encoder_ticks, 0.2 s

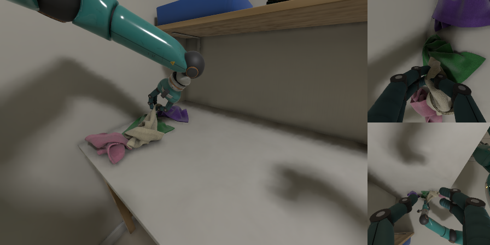R joints 45 64 -21 105 108 -79 -137, 440 -185 1012, 4 70 -72, -100 5 0, 40, tips 0 -29 145, 12 28 147, -12 28 147. L joints 83 54 -93 81 -119 99 -30, 512 419 880, -1 73 -69, 20 -67 -71, 0, tips 0 8 146, 12 -4 147, -12 -7 147. Torso joints 483. Base. Head 34 29. Camera 183 52 1066, 72 50 -48, 57 -82 0
2559,2772,1808,3242,3274,1151,491,40,0,-29,145,12,28,147,-12,28,147,2990,2667,986,2970,693,3171,1710,0,0,8,146,12,-4,147,-12,-7,147,483,0,0,2048,2440,2373

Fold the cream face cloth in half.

2559,2773,1808,3242,3274,1151,491,40,0,-29,145,12,28,147,-12,28,147,3010,2724,1015,3053,708,3176,1754,0,0,-27,122,12,23,130,-12,21,131,483,0,0,2048,2439,2373
